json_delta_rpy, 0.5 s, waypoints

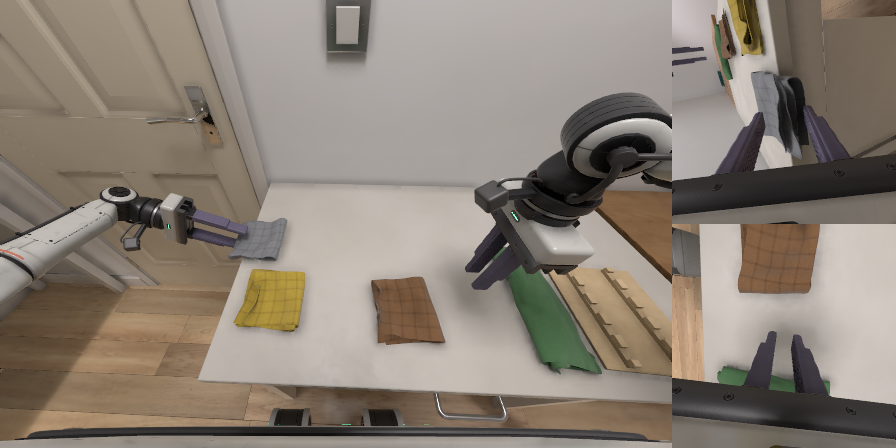R 349 -253 902, 0 0 -100, 100 -3 0, 22. L 507 247 810, -3 -91 -42, 1 42 -91, 56. Base. Head 0 48. Camera 149 0 1261, 67 0 -74, 0 -100 0

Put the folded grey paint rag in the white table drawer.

{"left": {"position": {"x": 0.4, "y": -2.2, "z": -3.2}, "rotation": {"roll": 0.1, "pitch": -0.1, "yaw": 0.0}, "grip": 0.55}}
